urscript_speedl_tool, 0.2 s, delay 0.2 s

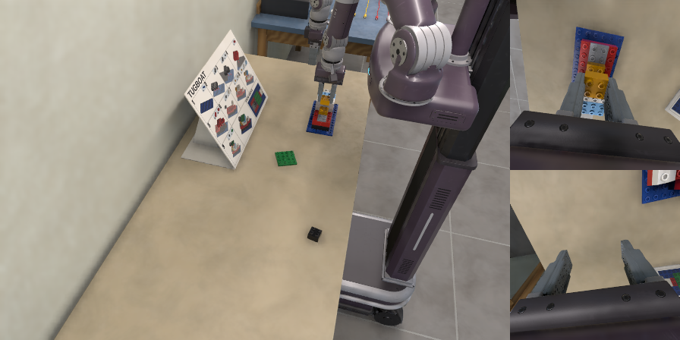R 245 822 1447, 0 100 -1, -27 -1 -96, 72. L 263 837 1193, 0 100 -1, -97 0 25, 30. Base. Camera 954, 1 71 71, 100 -2 0

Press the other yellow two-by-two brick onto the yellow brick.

speedl(in_tool([0.000, 0.000, 0.000, 0.00, 0.00, 0.00]), a=5) # right
rq_move(58) # right
speedl(in_tool([0.000, -0.001, 0.024, 0.00, 0.00, 0.00]), a=5) # left
rq_move(202) # left
set_base([0.000, 0.000, 0.00])
